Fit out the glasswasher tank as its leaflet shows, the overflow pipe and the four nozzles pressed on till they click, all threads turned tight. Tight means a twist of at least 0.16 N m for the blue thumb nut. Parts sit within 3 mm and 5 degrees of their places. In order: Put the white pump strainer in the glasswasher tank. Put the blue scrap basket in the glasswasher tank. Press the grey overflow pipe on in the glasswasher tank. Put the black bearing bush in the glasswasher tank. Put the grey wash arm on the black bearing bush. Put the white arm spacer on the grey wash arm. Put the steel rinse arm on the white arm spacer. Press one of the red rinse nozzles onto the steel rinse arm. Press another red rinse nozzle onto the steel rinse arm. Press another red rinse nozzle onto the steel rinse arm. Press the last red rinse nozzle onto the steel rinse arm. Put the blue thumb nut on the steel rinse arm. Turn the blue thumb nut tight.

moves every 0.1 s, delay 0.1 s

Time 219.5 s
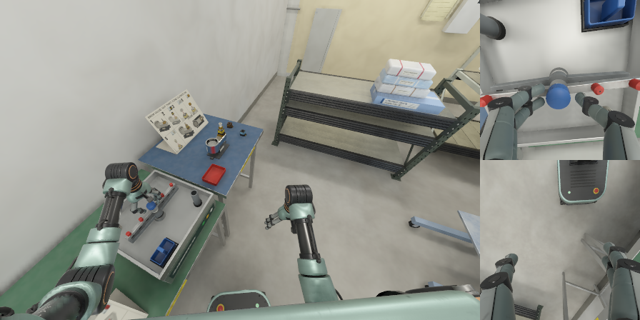C548 R544680318500600500400500494126t500425646i512574647m488574647e547636240 L397671336499600500462500408046t500532645i512469647m488469647e406625258

L501499499500446500500
L501499500501446500500
L502499500501446500500
L502499499500446500500
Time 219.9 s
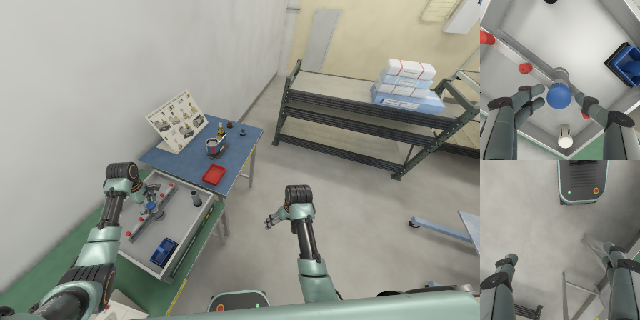C548 R544680318500600500400500494126t500425646i512574647m488574647e547636240 L397671336499600500531500405046t500532645i512469647m488469647e406625258

L501498499500446500500
L501498500500447500500
L501499500500446500500
L501499500500446500500
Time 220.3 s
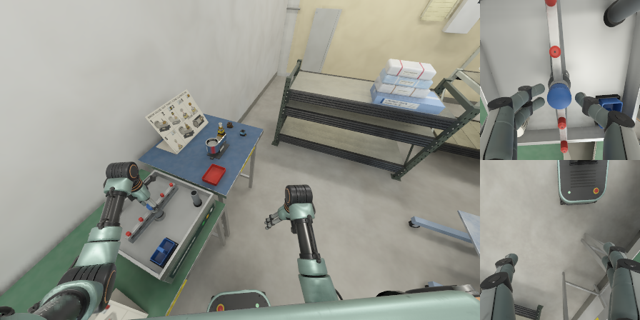C548 R544680318500600500400500494126t500425646i512574647m488574647e547636240 L397671336500600500590500456046t500532645i512469647m488469647e407625258

L500499500500446500500
L500499500500447500500
L500499500500446500500
L500499499500450500500
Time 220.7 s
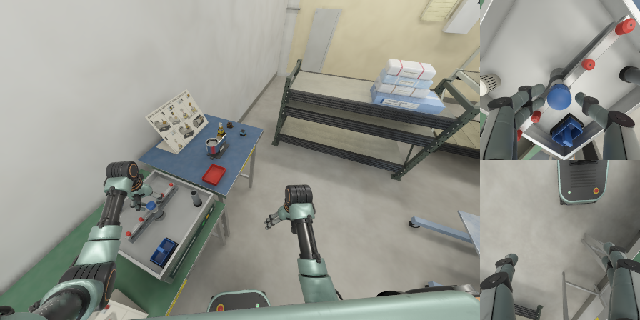C548 R544680318500600500400500494126t500425646i512574647m488574647e547636240 L397671336500600499590500544046t500532645i512469647m488469647e407625259

L500499499500468500500
hold
hold
L501498499500500501500
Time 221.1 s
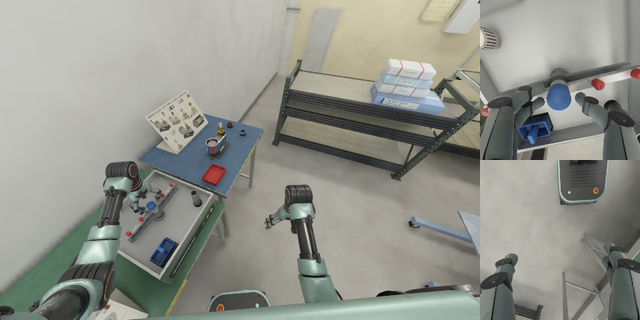C548 R544680318500600500400500494126t500425646i512574647m488574647e547636240 L397672337501600499567500574046t500532645i512469647m488469647e406625259

hold
L501499499
Lt500496500i500505500m500505500
Lt500488500i500512500m500513500
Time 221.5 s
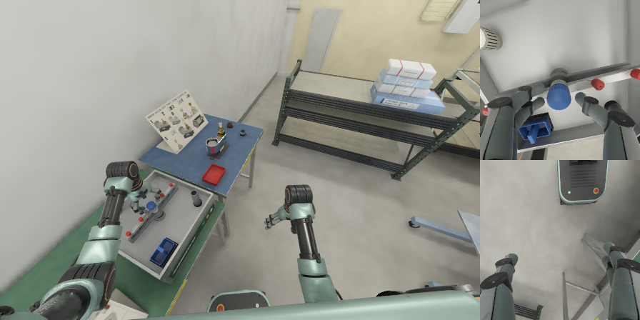C548 R544680318500600500400500494126t500425646i512574647m488574647e547636240 L397671337500600499567500574046t500532645i512469647m488469647e407625259

Li500512500
Lt500489500i500511500m500511500
Lt500497499i500502499m500503498
Lt500492497i500505498m500507497
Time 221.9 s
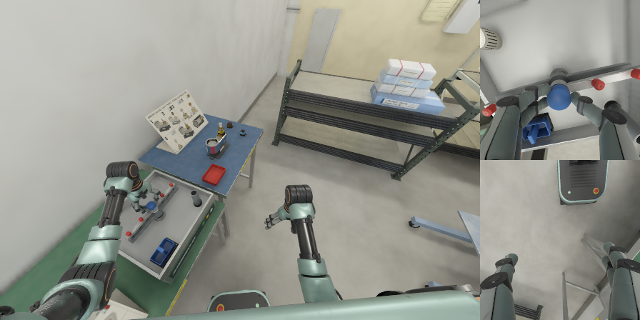C548 R544680318500600500400500494126t500425646i512574647m488574647e547636240 L397671337500600499567500574028t500523646i512479648m488477648e407625259

Lt500487494i500509496m500511495
hold
L501498499500503500500t500486495i500511497m500513496
L501498499501521500500i500510497
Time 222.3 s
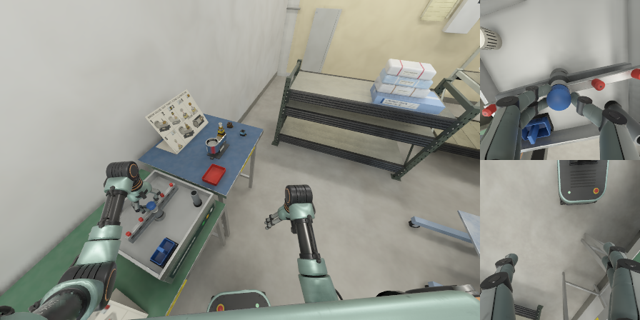C548 R544680318500600500400500494126t500425646i512574647m488574647e547636240 L397672336500600499569501573027t500522645i512479646m488478646e407625259

L501498498501540500500
L501498498500548500500
L501498498500550500500
L501498498500551500500
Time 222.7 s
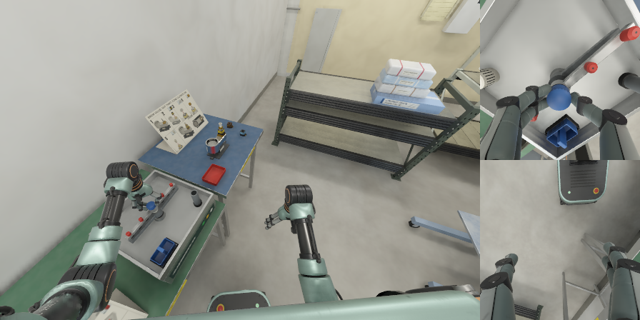C548 R544680318500600500400500494126t500425646i512574647m488574647e547636239 L397672336500600500597500524027t500522645i512479646m488478646e407625258

L501498498500551500500
L501498497500551500500
L500498497500550500500
L500498497500550500500
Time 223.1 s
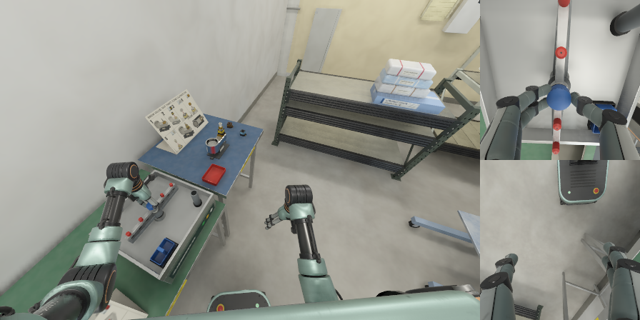C548 R544680318500600500400500494126t500425646i512574647m488574647e547636239 L397672336500600500582500443027t500522645i512479646m488478646e407625258

L499498497500551500500t500484494i500512496m500514496
L499498498500551500500
L499498498500550500500
L499498498500551500500
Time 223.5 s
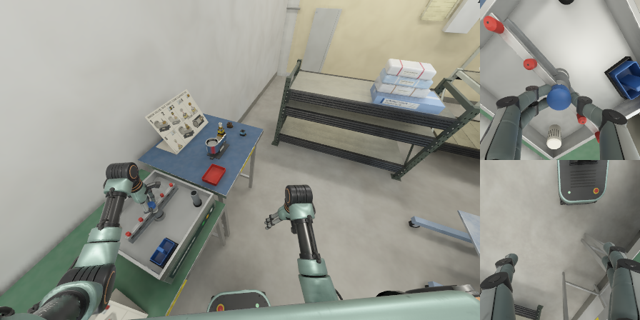C548 R544680318500600500400500494126t500425646i512574647m488574647e547636239 L397672336500600500520500402026t500522645i512479646m488478647e406625257

L498498498500551500500
L498498499500550500500
L498498499500550500500
L498498499501551500500
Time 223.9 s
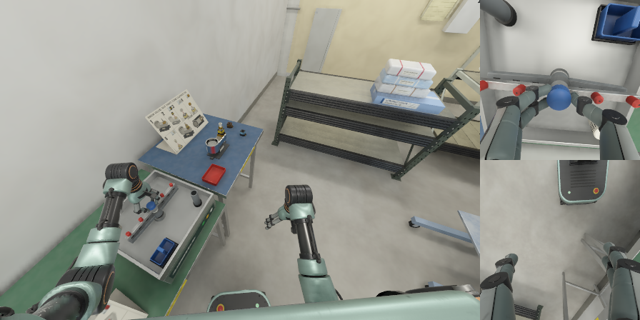C548 R544680318500600500400500494126t500425646i512574647m488574647e547636239 L397672336500600500446500416026t500522645i512479646m488478647e406625257

L498498500501550501500
L498498500500550501500
L498498500500548500500
L499498500500541500500
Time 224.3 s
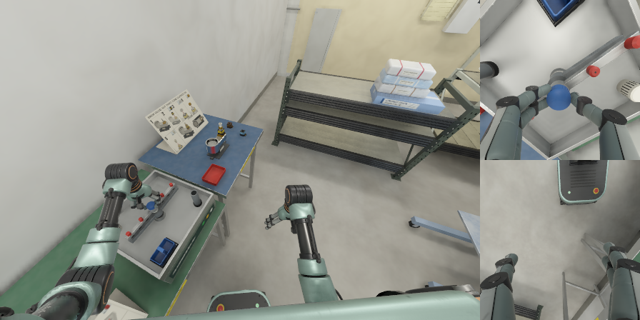C548 R544680318500600500400500494126t500425646i512574647m488574647e547636240 L396672336500600500406500466026t500522645i512479646m488478647e406625257

L499498500500533501500
L499498500500530501500
L499498500501528500500
L499498500501528500500
